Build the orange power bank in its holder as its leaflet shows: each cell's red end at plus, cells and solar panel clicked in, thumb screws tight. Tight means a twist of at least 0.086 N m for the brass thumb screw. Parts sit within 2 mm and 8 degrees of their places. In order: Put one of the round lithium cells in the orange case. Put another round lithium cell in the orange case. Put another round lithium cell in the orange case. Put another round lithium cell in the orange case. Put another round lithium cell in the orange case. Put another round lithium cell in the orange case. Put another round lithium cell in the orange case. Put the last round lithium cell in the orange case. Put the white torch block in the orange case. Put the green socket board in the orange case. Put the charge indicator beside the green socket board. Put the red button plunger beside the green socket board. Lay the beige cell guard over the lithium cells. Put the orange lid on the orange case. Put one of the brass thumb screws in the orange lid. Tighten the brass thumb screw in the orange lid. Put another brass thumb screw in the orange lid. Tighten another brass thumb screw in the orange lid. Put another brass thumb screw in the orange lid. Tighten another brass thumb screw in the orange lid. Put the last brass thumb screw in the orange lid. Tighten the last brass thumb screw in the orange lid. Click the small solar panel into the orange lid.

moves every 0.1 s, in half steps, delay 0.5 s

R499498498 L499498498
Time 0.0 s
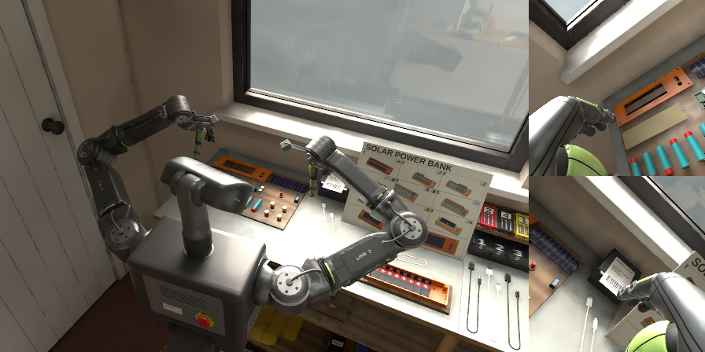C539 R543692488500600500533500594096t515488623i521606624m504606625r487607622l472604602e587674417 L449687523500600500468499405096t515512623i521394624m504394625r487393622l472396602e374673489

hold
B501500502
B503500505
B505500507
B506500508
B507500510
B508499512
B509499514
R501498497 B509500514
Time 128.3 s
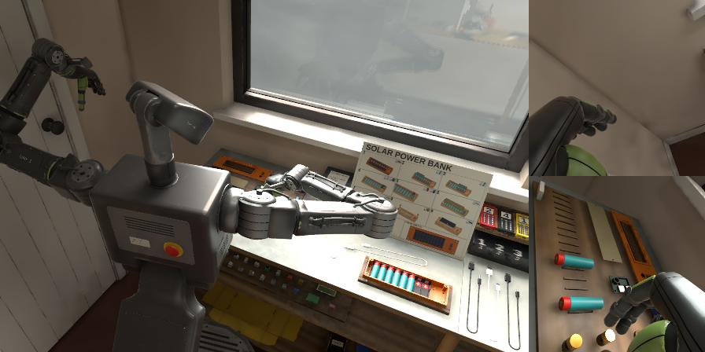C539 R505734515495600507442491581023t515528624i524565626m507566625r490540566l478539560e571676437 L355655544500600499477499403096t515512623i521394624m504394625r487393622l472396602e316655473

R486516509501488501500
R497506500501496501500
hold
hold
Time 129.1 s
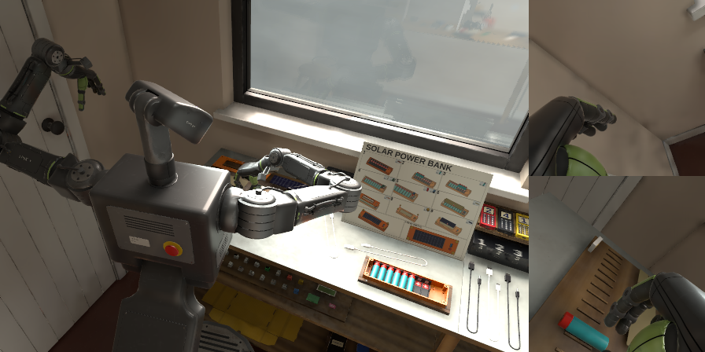C539 R485739530489599506410487543023t515528624i524565626m507566625r490540566l478539560e558683461 L355655544500600499477499403096t515512623i521394624m504394625r487393622l472396602e316655473

hold
hold
hold
R487506493
R474516486
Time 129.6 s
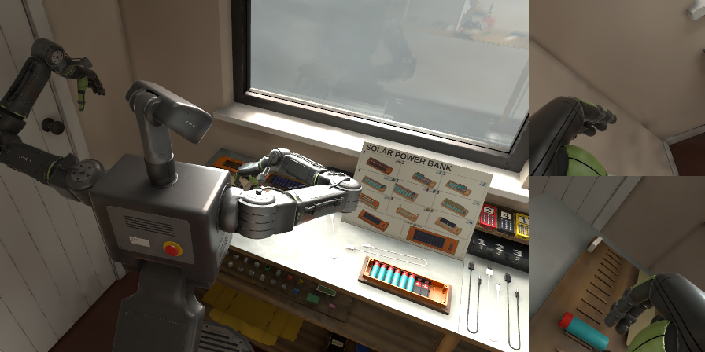C539 R485739530489599506411487543023t515528624i524565626m507566625r490540566l478539560e558683460 L354655544500600499477499403096t515512623i521394624m504394625r487393622l472396602e316655473

R473524485
R481526487
R490526490
R497522497
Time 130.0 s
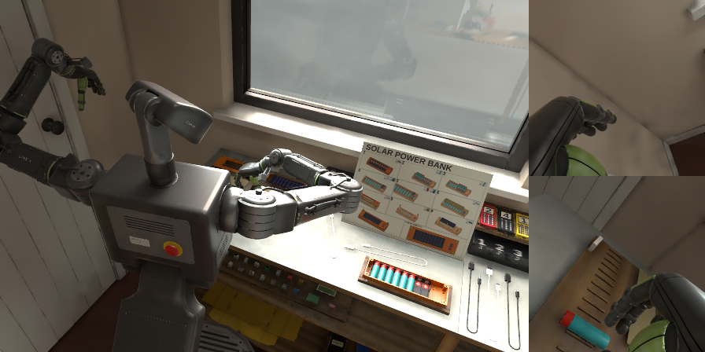C539 R485739530489599506411487543023t515528624i524565626m507566625r490540566l478539560e558683461 L355655544500600499477499403096t515512623i521394624m504394625r487393622l472396602e316655473

R501514499
hold
hold
R501498499
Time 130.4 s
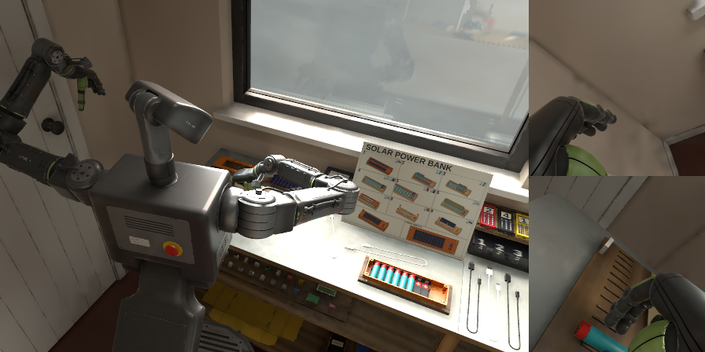C539 R480745527489599506410487543023t515528624i524565626m507566625r490540566l479539560e556686461 L354655544500600499477499403096t515512623i521394624m504394625r487393622l472396602e316655473

Rt500504501i500495500m500494500
hold
Rt500504500i500494500m500494500
Rt500501500i500494500m500499500
Rt501504499i500498499m500498499
Rt501510498i499497499m499496498r500500499l500500499
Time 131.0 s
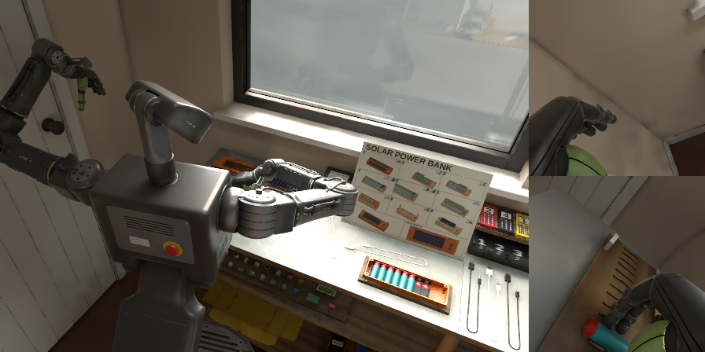C539 R480747527489599506410487543022t515528624i524565626m507566626r490540566l478539560e556687461 L355655544500600499477499403096t515512623i521394624m504394625r487393622l472396602e316655473

Rt501515496i499495498m499494497r500500497l501500497
Rt501515495i499494497m499493497
Rt501515495i499492497m500492497r500500497
Rr500500497l501500498
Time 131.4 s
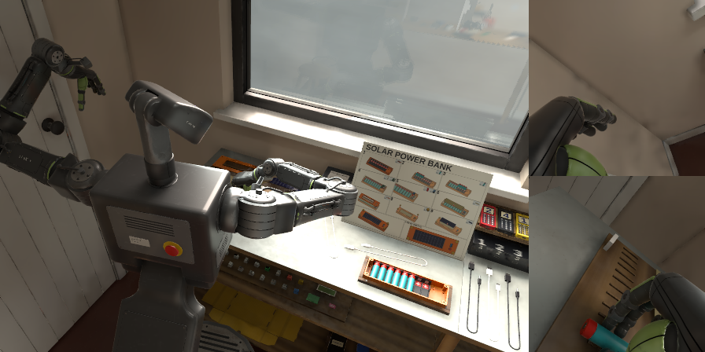C539 R480747527489599506410487543016t515530625i524560626m507561626r490540566l478539560e556687461 L354655544500600499477499403096t515512623i521394624m504394625r487393622l472396602e316655473

Rl501500498
Rr500500497l500500498
Rr500500497l500500498
R500494497
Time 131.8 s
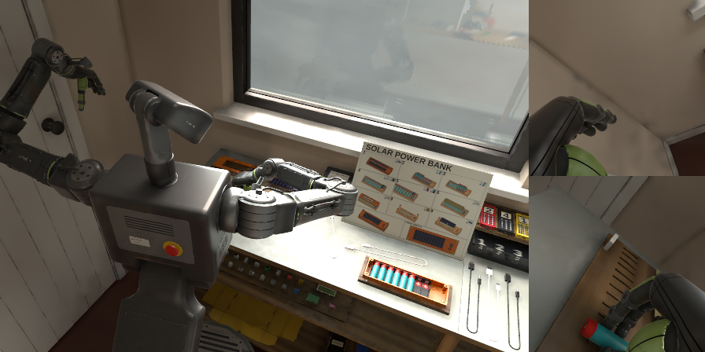C539 R480747527489599506410487543013t515532624i524560625m506560625r490540563l479539557e556687461 L355655544500600499477499403096t515512623i521394624m504394625r487393622l472396602e316655473

R503478497500502500500r500501497l500501498
R508458494500504500500
R521442481499512499500
R539436468497524497500t502514496r499501499l500501499
R569458450496542499500
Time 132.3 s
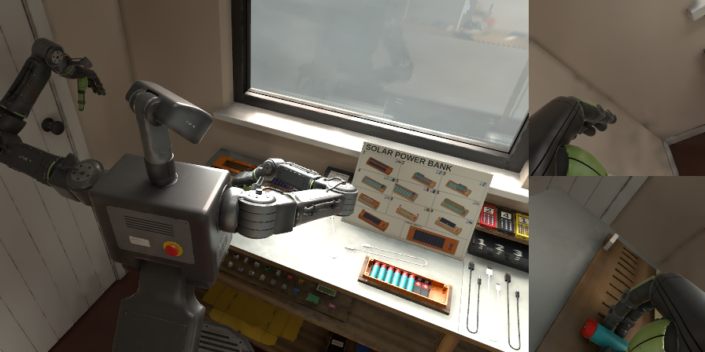C539 R480747527489599506410487543013t515532624i524560625m507560625r490540559l479539554e556687461 L355655544500600499477499403096t515512623i521394624m504394625r487393622l472396602e316655473

R591484433494558497500
R601498425491564497500r500502499l500501499
R601500425491566497500
R602500427491566497500
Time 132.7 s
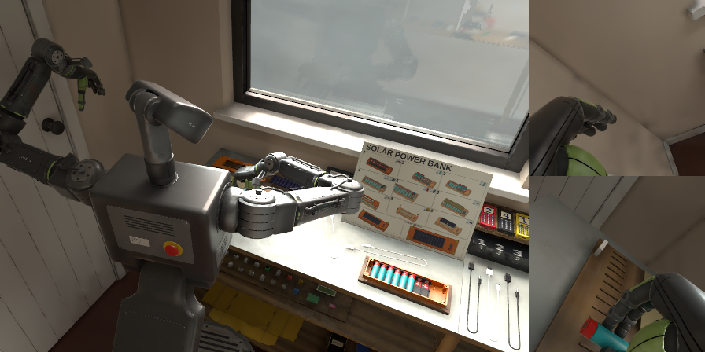C539 R485736524491599506415489552013t515532624i524560625m507560625r490541557l479541552e561680456 L354655544500600499477499403096t515512623i521394624m504394625r487393622l472396602e316655473

R601500428492566500500
R601500428492566500500
R601498428492566500500
R602500430490566502500
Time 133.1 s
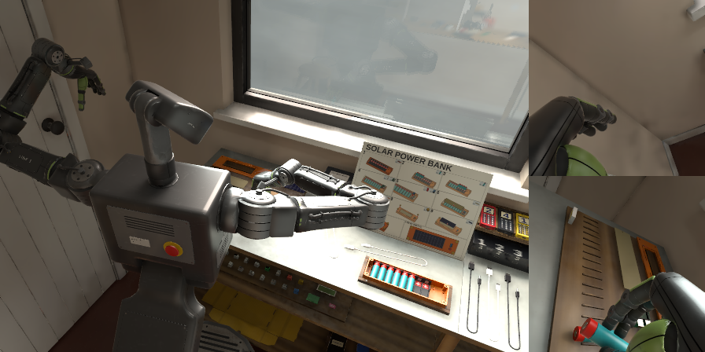C539 R506734509496600505447494585013t515532625i524560625m507560625r490543556l478542551e572675432 L355655543500600499477499403096t515512623i521394624m504394625r487393622l472396602e316655473

R604500428492566503500
R604500428493566504500
R605500427493566504500e477460427
R604500428493566504500e474472435
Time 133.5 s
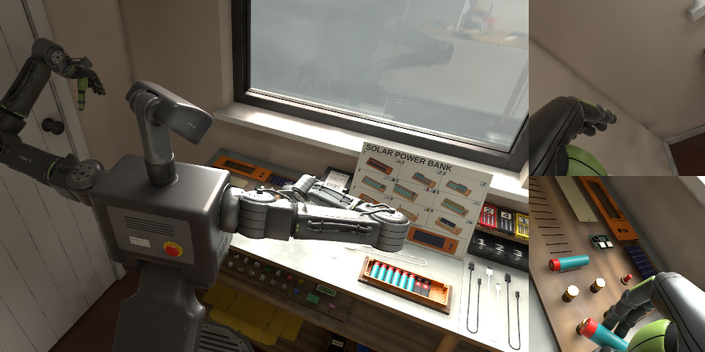C539 R528734494498600501495498600013t515532625i524560625m507560625r490543556l478542551e574667409 L355655543500600499477499403096t515512623i521394624m504394625r487393622l472396602e316655473

R605500430494566506500e474472441
R604500428493564507500e474478449
R607500428494566506500e477480461
R604500428496566507500e480484469
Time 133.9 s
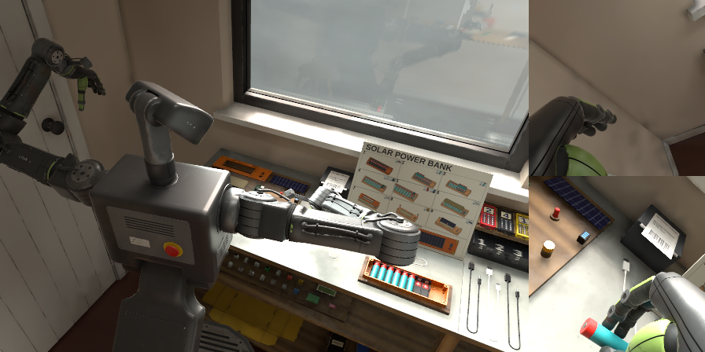C539 R551734478495600498543504590013t515532625i524560625m507560625r490543556l478542551e571657391 L355655543500600499477499403096t515512623i521394624m504394625r487393622l472396602e316654473

R605500427496566507500
R605500427499566507500
R604498428499566507500
R602498427499566507500
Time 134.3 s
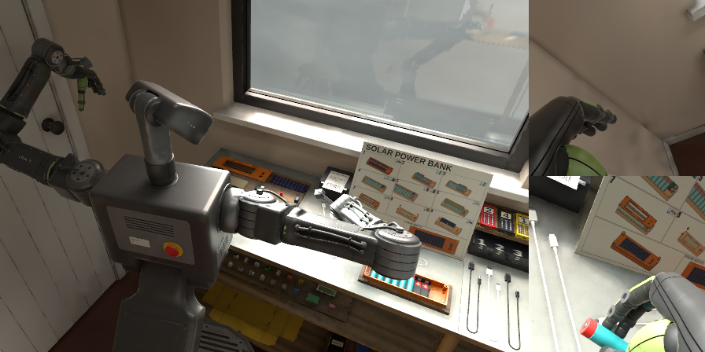C539 R574734462489599499581510558013t515532625i524560625m507560625r490543556l478542551e565652379 L355655543500600499477499403096t515512623i521394624m504394625r487393622l472396602e316655473

R601500428500564506500e500508497
R594506433501560504500
R581514443501552504500
R560522458500538503500
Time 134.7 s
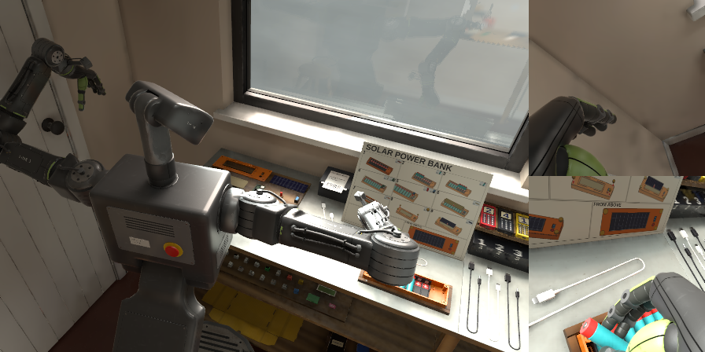C539 R597734446484599505598516512013t515532625i524560625m507560625r490543556l478542551e562649375 L355655543500600499477499403096t515512623i521394624m504394625r487393622l472396602e316654473

R535526476500522500500
R515516490500510500500
hold
hold
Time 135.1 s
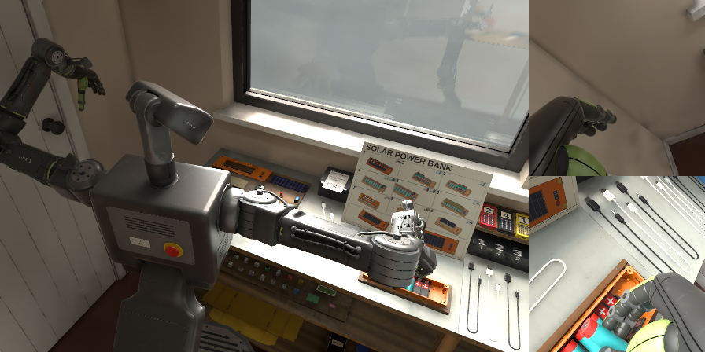C539 R617736432483598514593520468013t515532625i524560625m507560625r490543556l478542551e563651376 L355655543500600499477499403096t515512623i521394624m504394625r487393622l472396602e316654473

hold
hold
hold
R497498503
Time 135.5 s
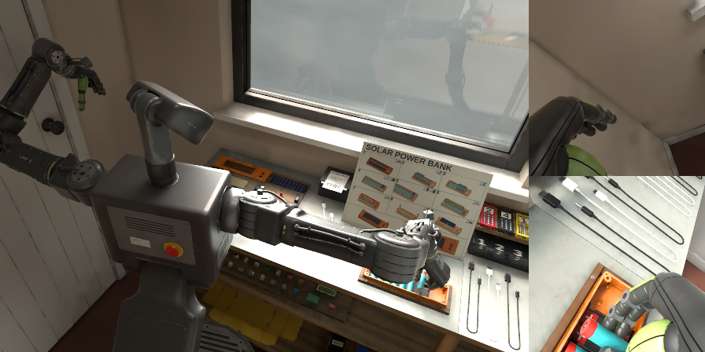C539 R622740429484597516588521458013t515532625i524560625m507560625r490543556l478542551e565652379 L355655543500600499477499403096t515512623i521394624m504394625r487393622l472396602e316654473

R496498504
hold
hold
hold
R500506500
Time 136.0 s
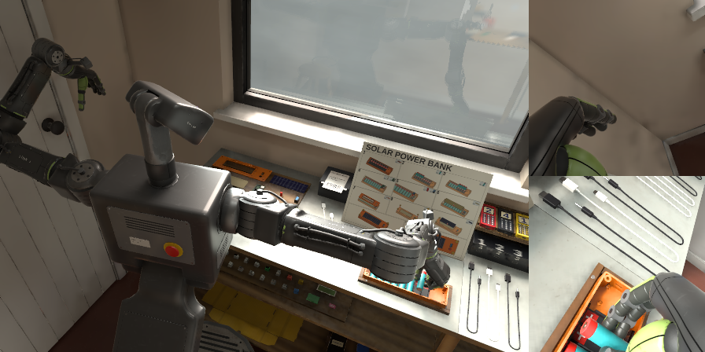C539 R622740429484598516589521459013t515532625i524560625m507560625r490543556l478542551e565652379 L355655543500600499477499403096t515512623i521394624m504394625r487393622l472396602e316654473

R500514500499498501500
R500516500
R500514500
R499510499
R497506497
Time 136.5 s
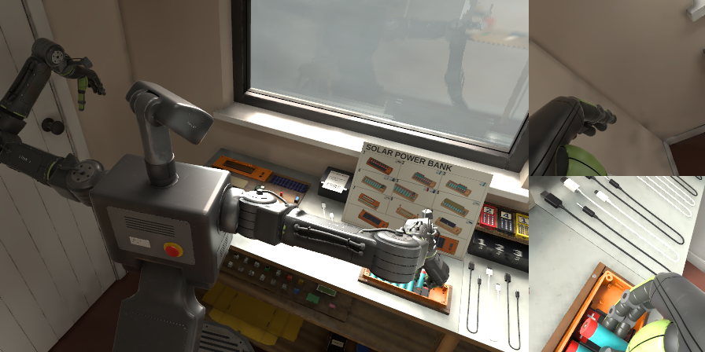C539 R622740429484598516589521459013t515532625i524560625m507560625r490543556l478542551e565652379 L355655543500600499477499403096t515512623i521394624m504394625r487393622l472396602e316654473

R497504500t500514496
R499504501497500500500
R500504503490500504500
R501504504485500507500
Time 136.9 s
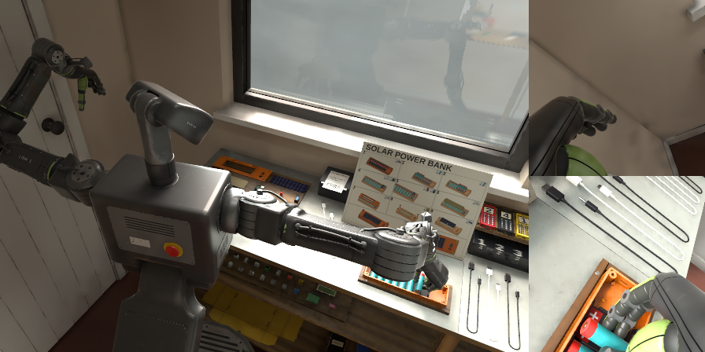C539 R622743429483598515589521459013t515532625i524560625m507560625r490543556l478542551e566653381 L355655543500600499477499403096t515512623i521394624m504394625r487393622l472396602e316654473

R501502504489500506500
hold
hold
Rt501511497i499495499m500495498
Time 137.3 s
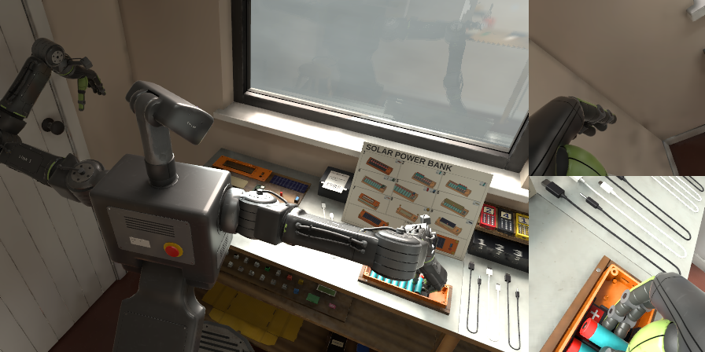C539 R621745429483598513589521459013t515532625i524560625m507560625r490543556l478542551e567654382 L355655543500600499477499403096t515512623i521394624m504394625r487393622l472396602e316654473

Rt500504499i500498499m500498499
Rt500499500i500501500m500501500
Rt500497500i500503500m500503500
Rt500495500i500504500m500504500
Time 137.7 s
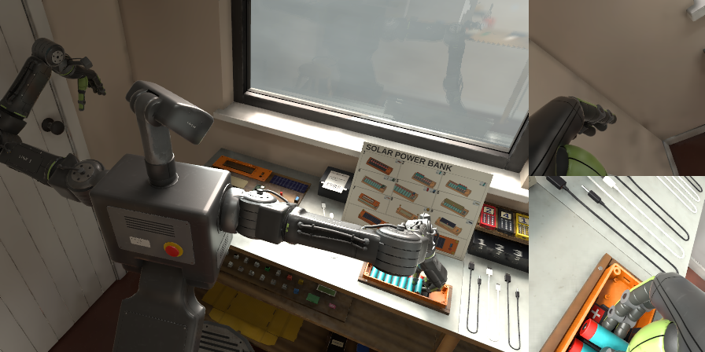C539 R622745429480598507588521458013t514532625i524559625m507560625r490543556l478542551e568655385 L355655543500600499477499403096t515512623i521394624m504394625r487393622l472396602e316654473

hold
Rm500503500
Rt500496500m500502500
hold
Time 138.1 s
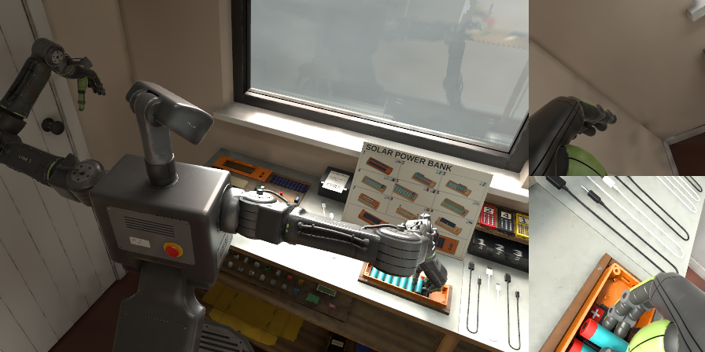C539 R622745429480598507588521457016t515531625i524562625m507562626r490543556l478542551e568655385 L355655543500600499477499403096t515512623i521394624m504394625r487393622l472396602e316654473

R499498501
R499496501t500501500
R500482500499500496500
R496468501496500490500
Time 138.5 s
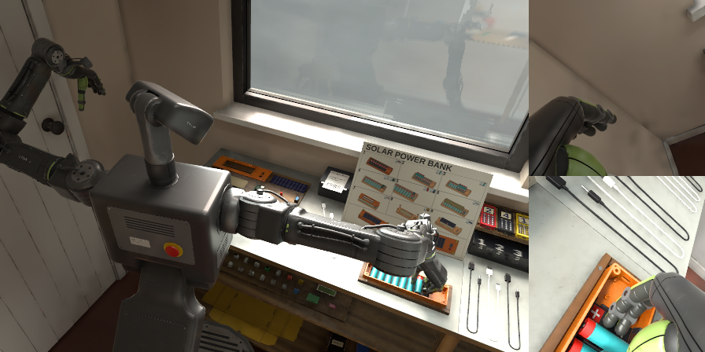C539 R622745429480598507588521458023t514527624i525564625m507565625r490543556l478542551e568655385 L355655543500600499477499403096t515512623i521394624m504394625r487393622l472396602e316654473

R485470507496502487500t500501500r500498502l500499502
R475484512497502489500t500501500i499501500r500499504l500499503
R477496512496500490500t500501500r500498507l501498506
R486504509497500492500l501499503
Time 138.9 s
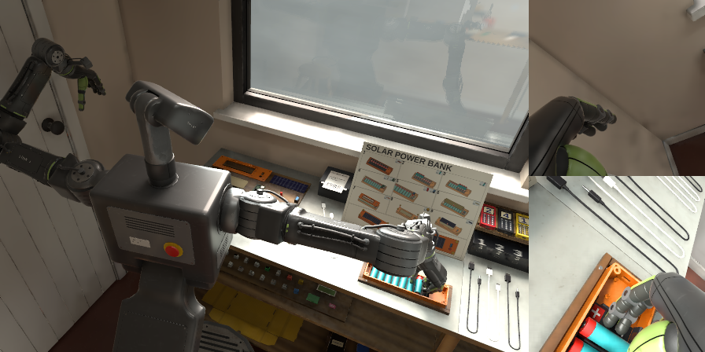C539 R622744430481598507588520458024t514526624i525564625m507566626r490543556l478542551e568654384 L355655543500600499477499403096t515512623i521394624m504394625r487393622l472396602e316654473

R493514504499500496500t500501500r500500504
R497522500r500500502l500500502
R500524500r500500502
R499524499
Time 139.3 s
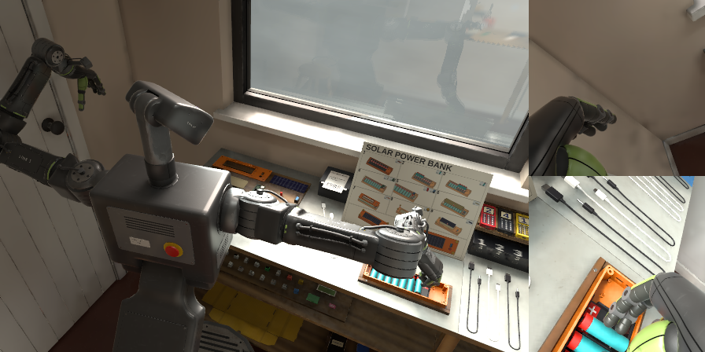C539 R618740431490599504589511456023t515527624i524565625m507566626r490542560l478541554e567653382 L355655543500600499477499403096t515512623i521394624m504394625r487393622l472396602e316654473

R499518499m499501500r500500502l500500502
R497512500i501503501r500499501
R497492500i501504502m500503501
R500472500i501504502l501499501
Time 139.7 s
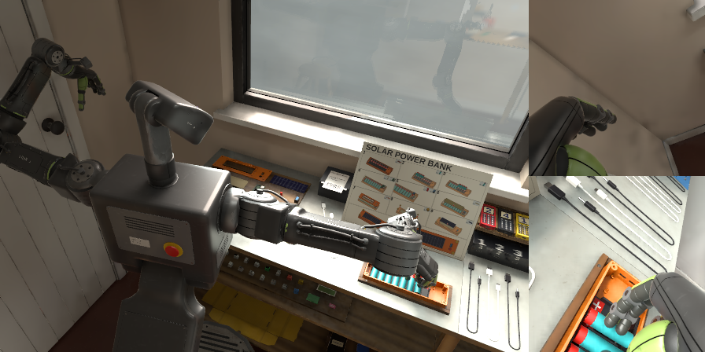C539 R617744432492600503590508456021t515528624i523564625m507565625r490541564l478540557e568654384 L355655543500600499477499403096t515512623i521394624m504394625r487393622l472396602e316654473

R503472500m500501501
R499484501500500500500i500499500m500499500
hold
hold
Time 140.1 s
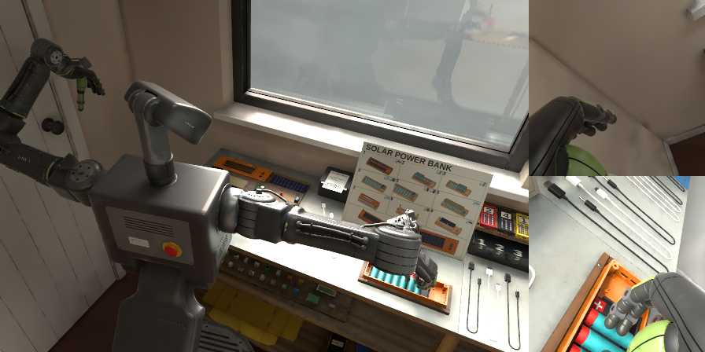C539 R617743432492600503590508456022t515528624i524565625m506565625r490540566l478540559e568653384 L355655543500600499477499403096t515512623i521394624m504394625r487393622l472396602e316655473

R489480509500492500500i500499499
R473464522499480499500e490498482
R445468544499458496500
R417482565499436496500
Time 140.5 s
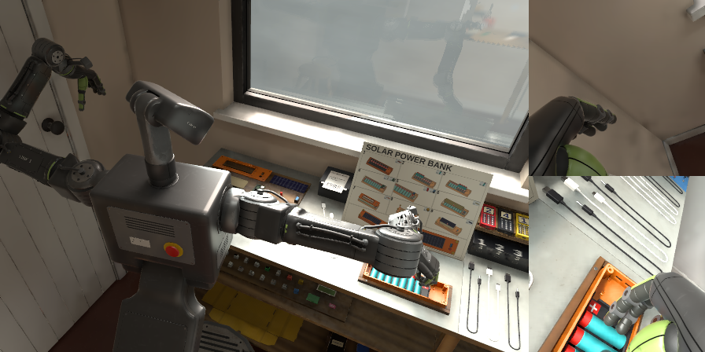C539 R617740432492600503590508456023t515528624i524566626m506566626r490540566l479539560e567653383 L355655543500600499477499403096t515512623i521394624m504394625r487393622l472396602e316654473

R403494576500426494500
R398498582501422496500
R398498582501420496500
R395498582504418496500
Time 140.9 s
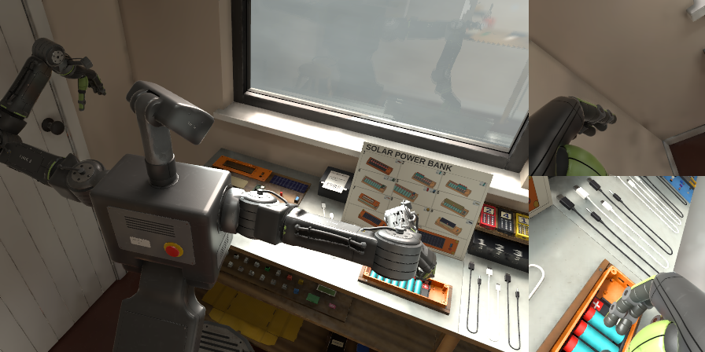C539 R611735437493600501596507472022t515528624i524565625m506565625r490540566l479539560e565652379 L355655543500600499477499403096t515512623i521394624m504394625r487393622l472396602e316655473

R395500582504418496500
R396500580504420496500
R398498582506420497500
R399498580507420499500
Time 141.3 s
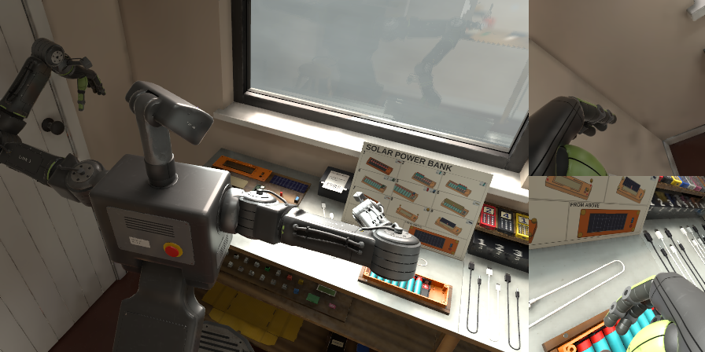C539 R590734453497600498596503529022t515528624i524565625m506565625r490540566l479539560e565650379 L355655543500600499477499403096t515512623i521394624m504394625r487393622l472396602e316655473

R398500582506418500500
R399498580506420500500
R402498580507420499500
R400498582508420500500
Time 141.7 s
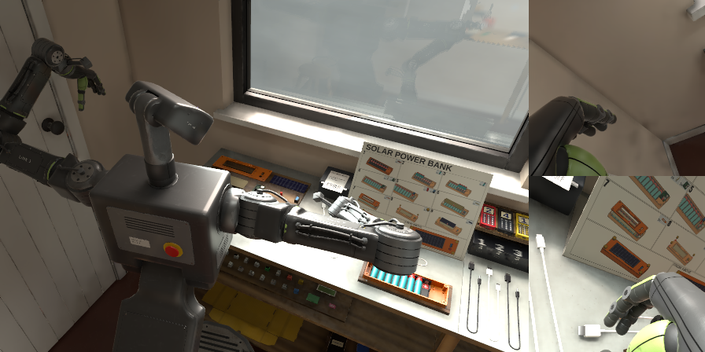C539 R567734471502600500562499579022t515528624i524565625m506565625r490540566l479539560e568652385 L355655543500600499477499403096t515512623i521394624m504394625r487393622l472396602e316655473

R400498582507420501500
R402498580506420503500e508554603
R400498582506420503500e500548617
R403498582506420503500e489540629
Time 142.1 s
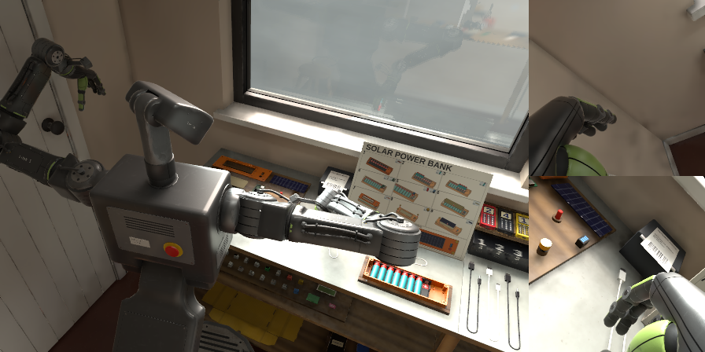C539 R545734489501600504504496600022t515528624i524565625m506565625r490540566l479539560e573660398 L355655543500600499477499403096t515512623i521394624m504394625r487393622l472396602e316655473

R409502576506424503500e476542628
R416504569507432504500
R437514547504450504500
R462522527503470503500
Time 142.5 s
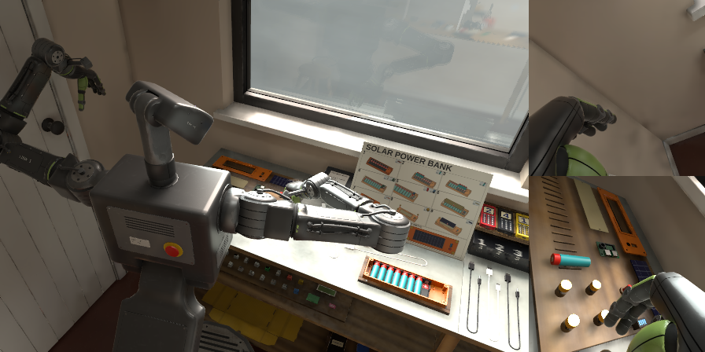C539 R522734507496600507447492584022t515528624i524565625m506565625r490540566l479539560e574672420 L355655543500600499477499403096t515512623i521394624m504394625r487393622l472396602e316655473

R485516510501486501500
hold
hold
hold
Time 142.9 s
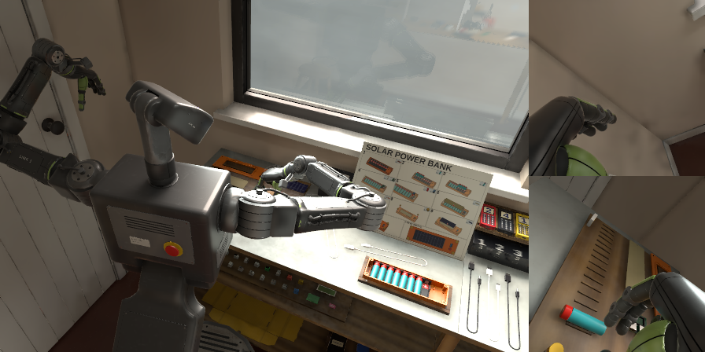C539 R504736521490599505413488549022t515528624i524565625m506565625r490540566l479539560e567681445 L355655544500600499477499403096t515512623i521394624m504394625r487393622l472396602e316655473

hold
hold
hold
R504498496
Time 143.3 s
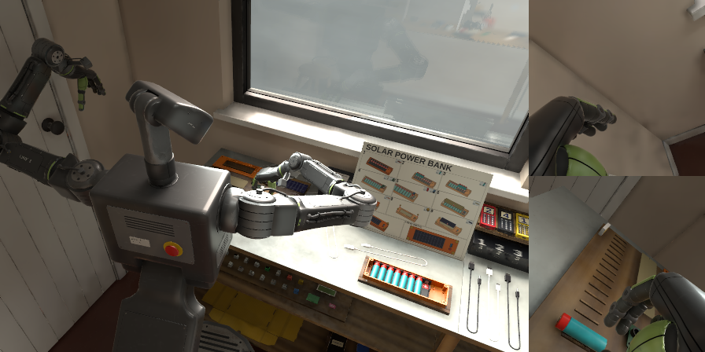C539 R502738522489599505411488543022t515528624i524565625m506565625r490540566l479539560e565683448 L355655544500600499477499403096t515512623i521394624m504394625r487393622l472396602e316655473

hold
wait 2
R489508489
R476516482
R476524482
